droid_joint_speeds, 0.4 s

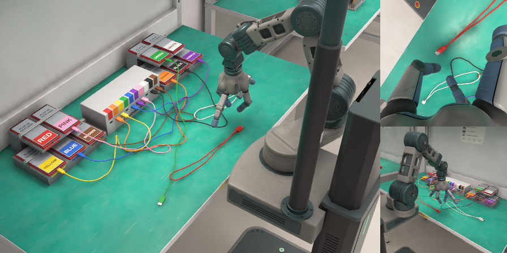R joints 111 -119 15 118 11 47 1, 335 -155 89, 0 -13 -99, 100 -1 0, 24, tips 0 -22 158, 124 0 138, 0 22 157, -124 0 138. Torso joints 562. Base. Camera -368 1107 1201, 44 -63 -64, -82 -58 0

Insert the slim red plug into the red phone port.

[-0.05, 0.00, -0.24, 0.34, -0.01, -0.06, 0.14, 0.85, 0.000, 0.000, 0.000, 0.000, 0.000, 0.000, 0.000, 0.000, 0.000, 0.000, 0.000, 0.000, -0.002, 0.000, 0.000, 0.000]
